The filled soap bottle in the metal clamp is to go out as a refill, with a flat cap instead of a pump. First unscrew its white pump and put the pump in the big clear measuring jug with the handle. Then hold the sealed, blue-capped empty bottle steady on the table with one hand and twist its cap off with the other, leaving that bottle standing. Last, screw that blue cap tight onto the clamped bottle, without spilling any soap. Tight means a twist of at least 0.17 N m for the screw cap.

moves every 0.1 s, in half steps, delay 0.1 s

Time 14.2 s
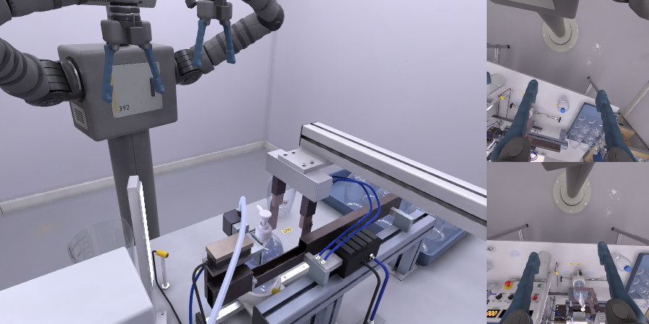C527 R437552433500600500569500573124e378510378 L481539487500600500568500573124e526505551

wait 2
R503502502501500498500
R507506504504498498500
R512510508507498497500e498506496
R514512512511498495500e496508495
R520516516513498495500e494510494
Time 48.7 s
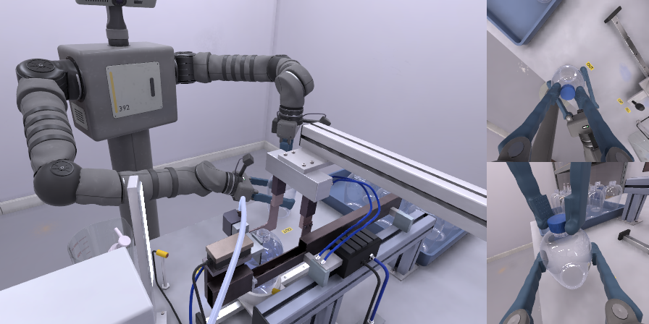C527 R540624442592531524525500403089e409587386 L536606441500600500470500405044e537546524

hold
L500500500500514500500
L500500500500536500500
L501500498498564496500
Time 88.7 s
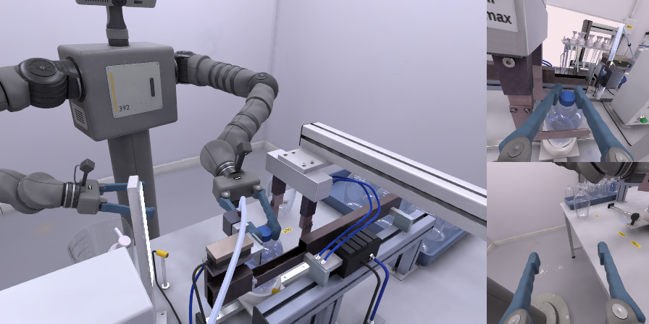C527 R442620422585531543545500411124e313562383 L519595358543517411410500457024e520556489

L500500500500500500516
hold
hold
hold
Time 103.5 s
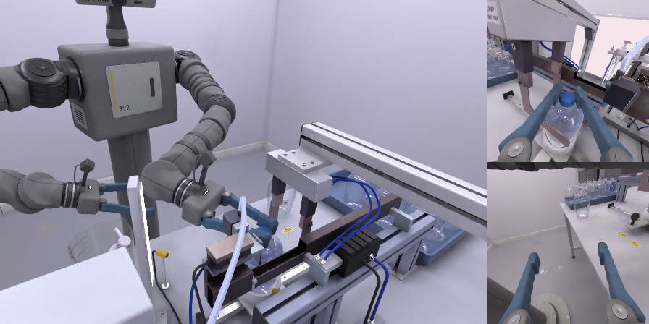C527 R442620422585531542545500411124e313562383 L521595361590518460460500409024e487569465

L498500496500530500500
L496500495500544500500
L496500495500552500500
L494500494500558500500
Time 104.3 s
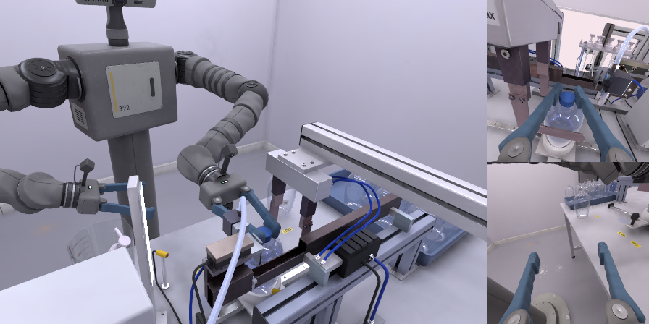C527 R442620422585531542545500411124e313562383 L520595359558517420419500441024e514559483

L493500500500540500500
hold
L496500507503512499500
hold
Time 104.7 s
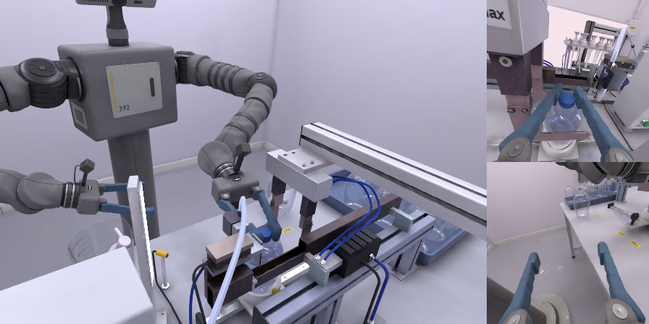C527 R442620421585531542545500411124e313562383 L519595358545517412411500454023e519556488

hold
hold
L499500502500500500500
hold
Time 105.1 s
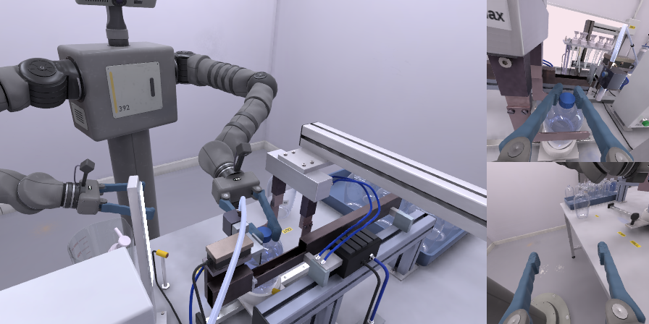C527 R442620422585531543545500411124e313562383 L519595358545517412411500454023e519556488

hold
hold
L500500500500500500500
hold
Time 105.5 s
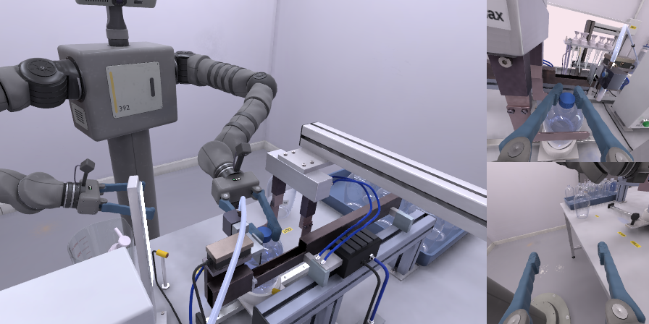C527 R442620422585531543545500411124e313562383 L519595358545517413411500454023e519556488

hold
hold
hold
L500500500500500500521
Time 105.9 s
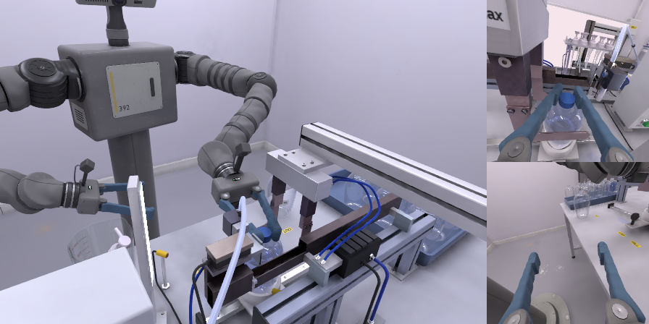C527 R442620422585531542545500411124e313562383 L519595358545518413411500454023e519556488

hold
hold
hold
hold
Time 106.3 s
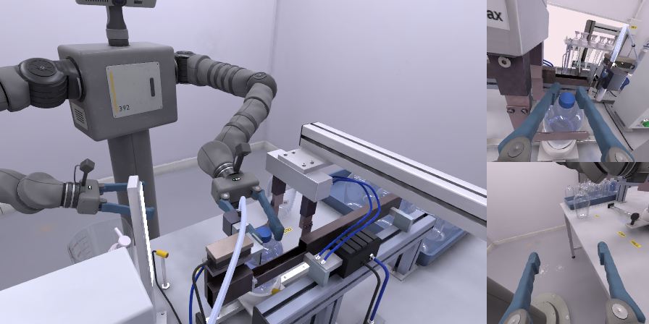C527 R442620422585531542545500411124e313562383 L519595358545518413411500454044e518556488

hold
L494498513500504500500
L484494535500506500500
L473486561500506500500
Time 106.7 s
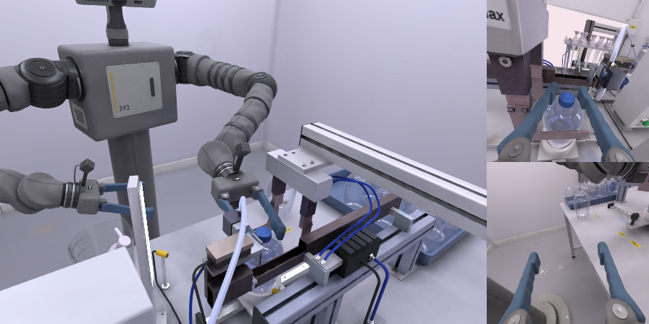C527 R442620422585531543545500411124e313562383 L518595359544518412411500455044e520556489

L461482582
L455478595
L451476602e535488555
L451474602
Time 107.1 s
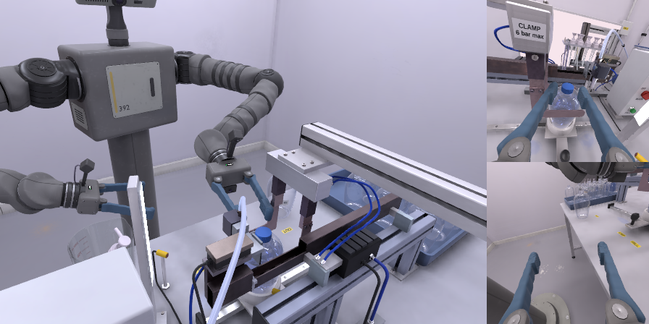C527 R442620422585531543545500411124e313562383 L512592374543518411410500457044e526554498

L451476597
L458480587
L465482573
L475488551
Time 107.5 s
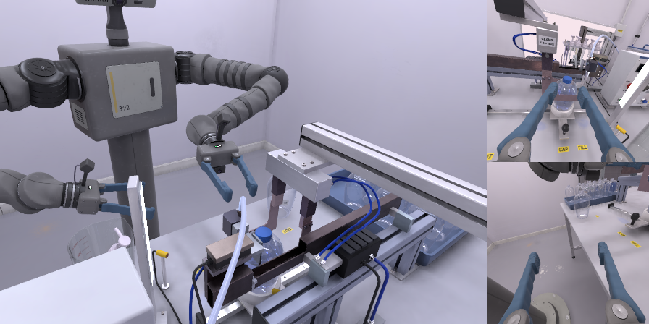C527 R442620422585531543545500411124e313562383 L504588388542518411410500457044e530554506

L487492527
L495498511
hold
hold
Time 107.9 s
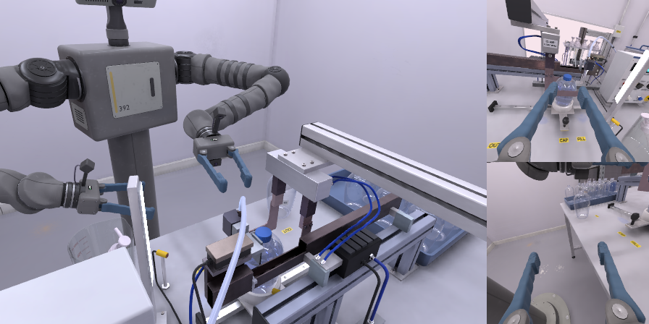C527 R442620422585531543545500411124e313562383 L503588392543518411410500457044e531554507

hold
hold
hold
hold
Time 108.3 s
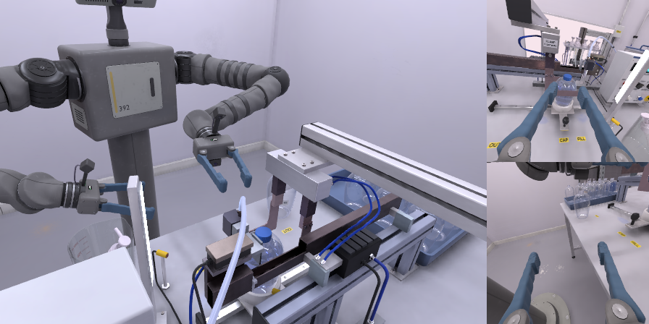C527 R442620422585531542545500411124e313562383 L503588392543518411410500456044e531554507

hold
hold
hold
hold
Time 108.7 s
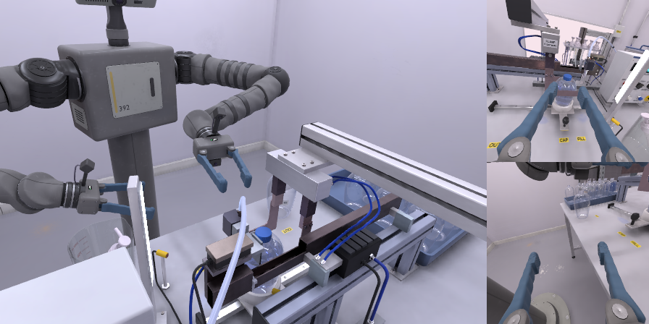C527 R442620422585531542545500411124e313562383 L503588392543518411410500456044e531554507

hold
hold
hold
hold
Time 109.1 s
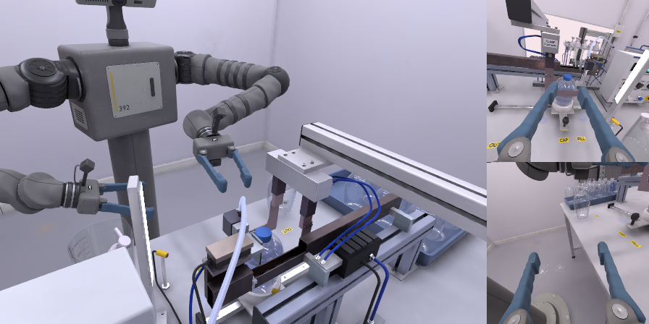C527 R442620422585531542545500411124e313562383 L503588392543518411410500456044e531554507

hold
hold
hold
hold
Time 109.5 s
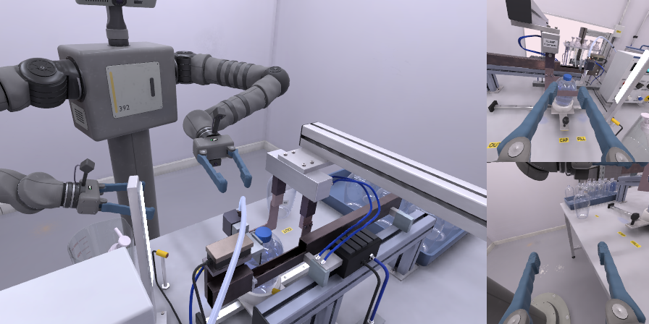C527 R442620422585531542545500411124e313562383 L503588392543518411410500456044e531554507

done
